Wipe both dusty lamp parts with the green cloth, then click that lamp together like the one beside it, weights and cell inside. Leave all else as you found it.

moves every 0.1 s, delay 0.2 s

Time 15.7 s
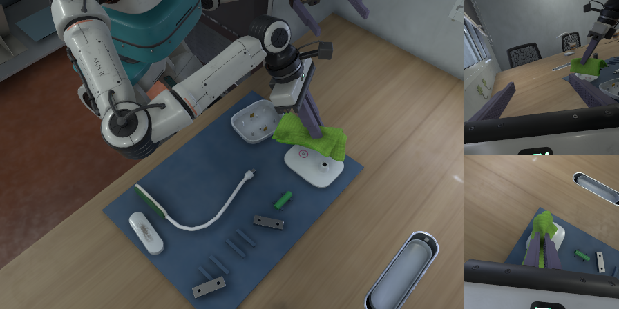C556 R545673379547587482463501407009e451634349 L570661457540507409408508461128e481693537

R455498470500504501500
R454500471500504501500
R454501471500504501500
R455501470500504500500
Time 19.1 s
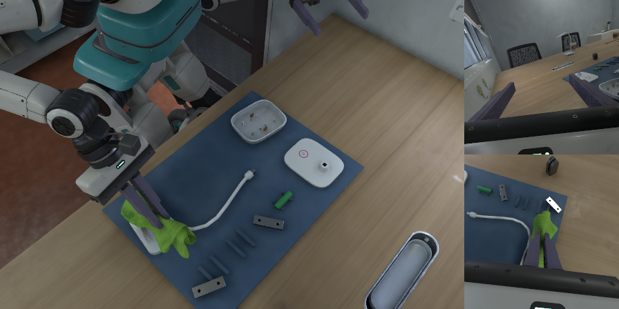C556 R466678326541587472444500417009e369598367 L570661457540507409408508461128e481693537

R494525496
R495518503e500505498
R493512509
R488506517
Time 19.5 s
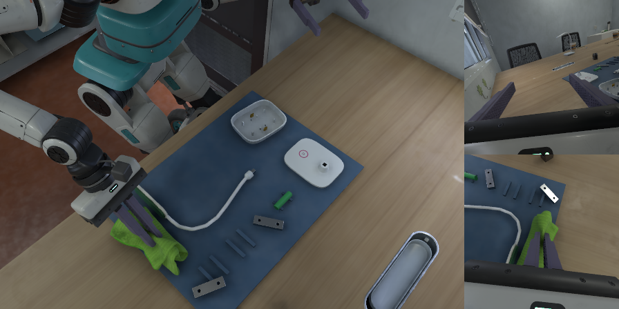C556 R461690323541587472444500417009e370599366 L570661457540508409408508461128e481693537

R483504524
R480504526
R481504524
R488504514
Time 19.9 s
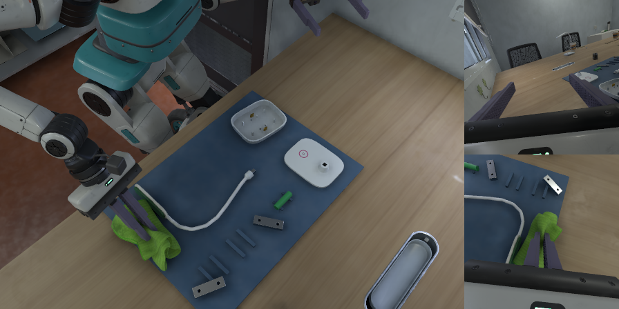C556 R456691331542586470444499417009e365596372 L570661457540507409408508461128e481693537

R496504502
R506504489
R513503480
R518503474
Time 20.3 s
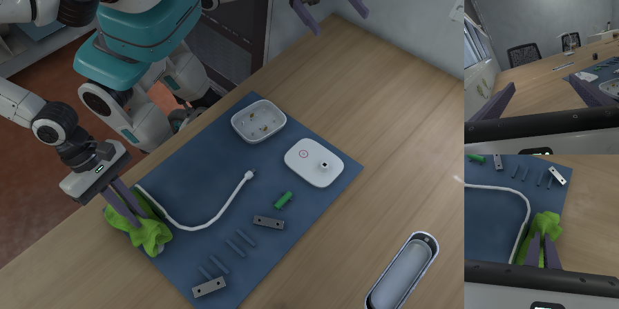C556 R453691334542586471444500417009e365594373 L570661457540507409408508461128e481693537

R520502475
R516496481
R511487489
R510471498
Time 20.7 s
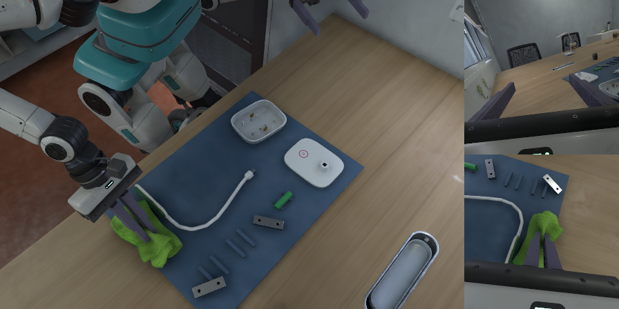C556 R460691325541587472444500417009e370598366 L570661457540507409408508461128e481693537

R512459505
R520458513
R529464519
R537476524
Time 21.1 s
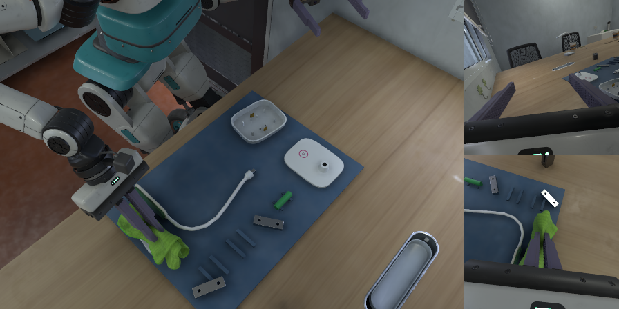C556 R465678325541587471443500418009e369598366 L570661457540507409408508461128e481693537

R542487527e526522471
R544496529500499499500e537530468
R545499529
R546500530
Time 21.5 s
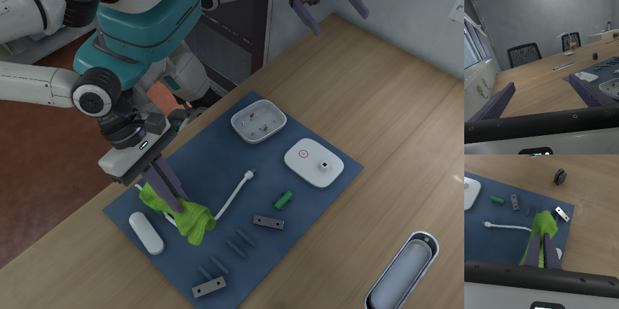C556 R481669336541587472444500417009e381607355 L570661457540508409408508461128e481693537

R545501530
R545501529
R545501530
R545501530
